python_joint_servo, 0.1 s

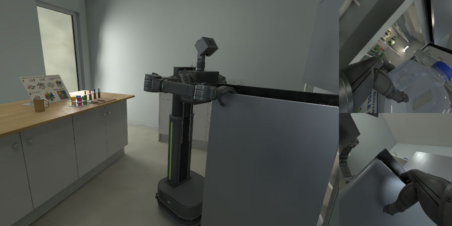R joints 116 80 -119 100 -1 64 88, 447 -250 1125, 10 73 -68, 9 67 73, 62, tips 13 2 105, 18 77 105, 3 77 105, -11 77 102, -23 80 90. L joints -20 49 -18 105 6 24 119, 413 199 849, 27 -96 -2, -96 -27 -1, 62, tips 12 1 105, 17 -73 106, 3 -73 105, -11 -75 102, -24 -74 92. Torso joints 711. Base. Camera 974 -1131 1305, -71 65 -26, 67 74 3
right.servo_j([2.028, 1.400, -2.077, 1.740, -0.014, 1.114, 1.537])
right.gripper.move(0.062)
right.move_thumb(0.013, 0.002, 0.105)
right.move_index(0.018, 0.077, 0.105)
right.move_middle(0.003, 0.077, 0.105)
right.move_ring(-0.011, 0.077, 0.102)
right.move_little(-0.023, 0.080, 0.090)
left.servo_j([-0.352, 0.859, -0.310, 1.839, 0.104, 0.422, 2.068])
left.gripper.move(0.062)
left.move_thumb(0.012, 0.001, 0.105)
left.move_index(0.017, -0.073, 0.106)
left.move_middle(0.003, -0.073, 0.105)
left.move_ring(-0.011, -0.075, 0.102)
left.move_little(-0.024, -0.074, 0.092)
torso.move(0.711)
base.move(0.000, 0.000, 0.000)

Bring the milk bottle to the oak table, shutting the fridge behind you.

right.servo_j([2.028, 1.400, -2.078, 1.741, -0.016, 1.114, 1.540])
right.move_thumb(0.013, 0.002, 0.104)
right.move_index(0.017, 0.077, 0.106)
right.move_middle(0.003, 0.077, 0.106)
right.move_little(-0.024, 0.081, 0.089)
left.servo_j([-0.558, 0.926, -0.147, 1.837, 0.167, 0.562, 2.070])
left.gripper.move(0.047)
left.move_thumb(0.024, -0.039, 0.100)
left.move_index(0.017, -0.053, 0.104)
left.move_middle(0.003, -0.062, 0.103)
left.move_ring(-0.010, -0.069, 0.102)
left.move_little(-0.025, -0.071, 0.093)
